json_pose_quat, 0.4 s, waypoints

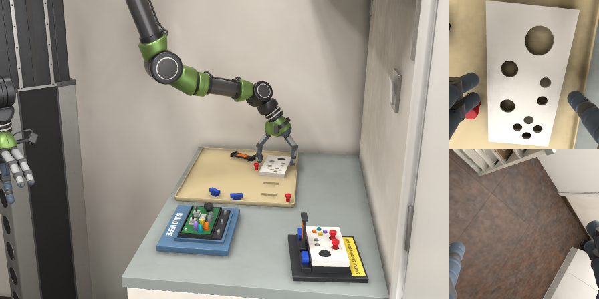R 310 -220 1003, 58 0 -82, 82 0 58, 126, tips 0 -75 146, 12 74 147, -12 74 147. L 278 678 867, -2 -1 -100, 81 58 -2, 95, tips 0 57 146, 12 -56 146, -12 -55 146. Base. Camera 1600 -653 1534, -73 61 -32, 64 77 0
{"right": {"position": [0.310, -0.220, 1.003], "rotation": [0.216, 0.675, 0.673, 0.213], "gripper": 0.126, "thumb": [0.000, -0.075, 0.146], "index": [0.012, 0.074, 0.147], "middle": [-0.012, 0.074, 0.147]}, "left": {"position": [0.278, 0.678, 0.867], "rotation": [0.006, -0.456, -0.890, 0.008], "gripper": 0.095, "thumb": [0.000, 0.057, 0.146], "index": [0.012, -0.056, 0.146], "middle": [-0.012, -0.055, 0.146]}, "base": [0.000, 0.000, 0.000]}

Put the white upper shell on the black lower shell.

{"left": {"position": [0.278, 0.678, 0.853], "rotation": [0.006, -0.456, -0.890, 0.007], "middle": [-0.012, -0.056, 0.146]}}
